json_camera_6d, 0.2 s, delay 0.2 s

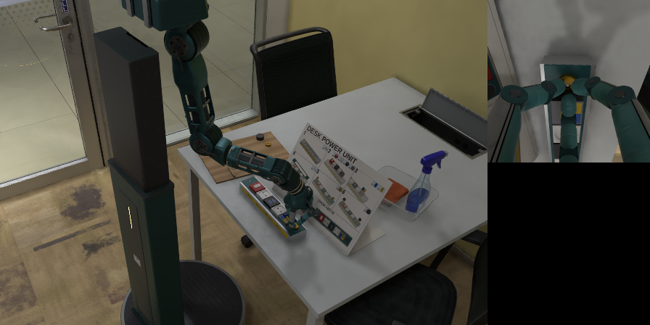R 180 207 1770, -3 78 62, -100 2 -7, 10, tips 0 -14 153, 11 7 152, -11 7 153. Base. Camera 1323, 2 -78 -62
{"arm": {"position": [0.180, 0.207, 1.770], "rotation": [0.061, 0.620, -0.782, -0.998, 0.016, -0.065], "gripper": 0.010, "thumb": [0.000, -0.014, 0.153], "index": [0.011, 0.007, 0.152], "middle": [-0.011, 0.007, 0.153]}, "base": [0.000, 0.000, 0.000]}

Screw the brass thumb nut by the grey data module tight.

{"arm": {"position": [0.181, 0.207, 1.769], "rotation": [0.738, 0.433, -0.517, -0.674, 0.447, -0.588], "gripper": 0.012, "thumb": [0.000, -0.014, 0.153], "index": [0.013, 0.007, 0.153], "middle": [-0.013, 0.007, 0.153]}, "base": [0.000, 0.000, 0.000]}
